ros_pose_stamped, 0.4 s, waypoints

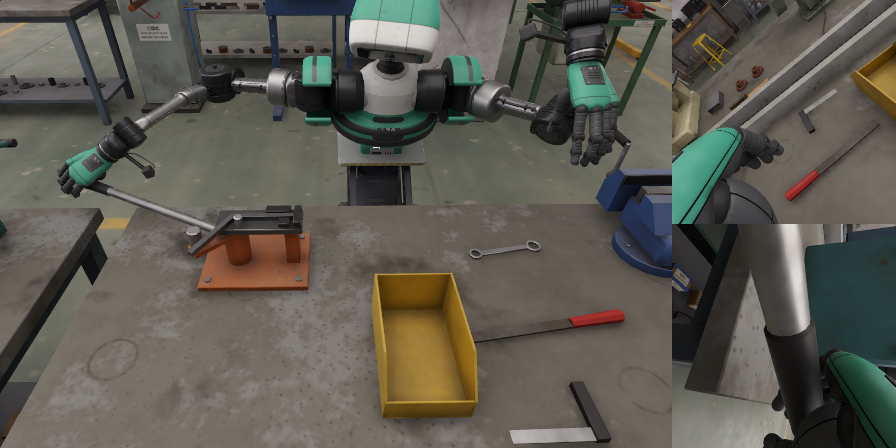R 317 -835 53, -33 -62 -71, 87 -49 2, 21, tips 15 29 124, 21 65 125, 4 65 125, -12 65 122, -28 67 109. L 573 264 324, 0 0 -100, -100 0 0, 96, tips 15 12 123, 21 -106 124, 4 -106 125, -13 -107 122, -28 -104 102. Camera 1269 -168 707, -77 1 -64, 1 100 0
right_pose: {position: {x: 0.3166, y: -0.8352, z: 0.0529}, orientation: {x: 0.801, y: 0.464, z: -0.322, w: 0.199}}
right_gripper: {position: 0.0206}
right_thumb: {thumb_x: 0.0149, thumb_y: 0.0292, thumb_z: 0.1241}
right_index: {index_x: 0.0212, index_y: 0.0649, index_z: 0.1255}
right_middle: {middle_x: 0.0042, middle_y: 0.0648, middle_z: 0.1251}
right_ring: {ring_x: -0.0124, ring_y: 0.0650, ring_z: 0.1217}
right_little: {little_x: -0.0278, little_y: 0.0673, little_z: 0.1092}
left_pose: {position: {x: 0.5726, y: 0.2638, z: 0.3243}, orientation: {x: 0.708, y: -0.706, z: 0.001, w: 0.000}}
left_gripper: {position: 0.0960}
left_thumb: {thumb_x: 0.0151, thumb_y: 0.0120, thumb_z: 0.1231}
left_index: {index_x: 0.0211, index_y: -0.1057, index_z: 0.1242}
left_middle: {middle_x: 0.0040, middle_y: -0.1062, middle_z: 0.1253}
left_ring: {ring_x: -0.0125, ring_y: -0.1069, ring_z: 0.1215}
left_little: {little_x: -0.0281, little_y: -0.1044, little_z: 0.1022}

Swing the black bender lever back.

right_pose: {position: {x: 0.3367, y: -0.8484, z: 0.0532}, orientation: {x: 0.789, y: 0.478, z: -0.317, w: 0.221}}
right_gripper: {position: 0.0208}
right_thumb: {thumb_x: 0.0150, thumb_y: 0.0290, thumb_z: 0.1241}
right_index: {index_x: 0.0213, index_y: 0.0643, index_z: 0.1256}
right_little: {little_x: -0.0277, little_y: 0.0668, little_z: 0.1092}
left_pose: {position: {x: 0.5730, y: 0.2636, z: 0.3235}, orientation: {x: 0.708, y: -0.706, z: 0.001, w: 0.000}}
